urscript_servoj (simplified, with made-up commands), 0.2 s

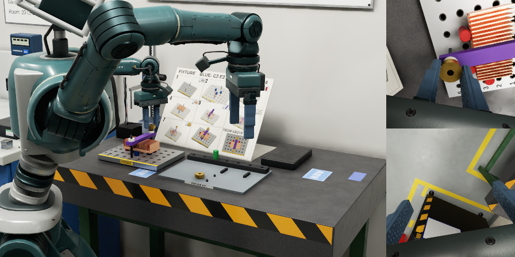R joints -20 135 31 102 -49 85 -150, 411 -305 322, 0 0 -100, 0 100 0, 110. L joints 109 102 -109 112 -94 91 -56, 305 503 112, 0 0 -100, -91 -41 0, 27. Torso joints 363. Base. Camera 88 -1490 659, 17 95 -27, 98 -18 0
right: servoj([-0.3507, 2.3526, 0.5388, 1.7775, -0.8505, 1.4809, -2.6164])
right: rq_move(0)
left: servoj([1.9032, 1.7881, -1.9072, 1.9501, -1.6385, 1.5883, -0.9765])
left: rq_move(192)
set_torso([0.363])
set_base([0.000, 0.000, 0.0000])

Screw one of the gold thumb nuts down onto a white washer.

right: servoj([-0.3510, 2.3535, 0.5395, 1.7772, -0.8500, 1.4812, -2.6159])
left: servoj([1.9269, 1.7926, -1.9290, 1.9487, -1.6450, 1.5921, -1.4942])
left: rq_move(253)
set_base([0.000, 0.000, 0.0001])
